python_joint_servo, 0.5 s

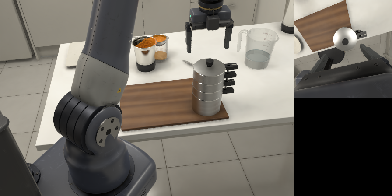R joints 7 34 77 0 68 -45, 538 -62 278, 0 -1 -100, 61 -79 1, 107. Torso joints 539. Base. Camera -249 -374 769, 63 45 -64, 54 -84 -6
arm.servo_j([0.127, 0.595, 1.352, -0.005, 1.192, -0.786])
arm.gripper.move(0.107)
torso.move(0.539)
base.move(0.000, 0.000, 0.000)

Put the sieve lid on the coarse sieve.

arm.servo_j([0.128, 0.514, 1.416, -0.005, 1.212, -0.787])
arm.gripper.move(0.110)
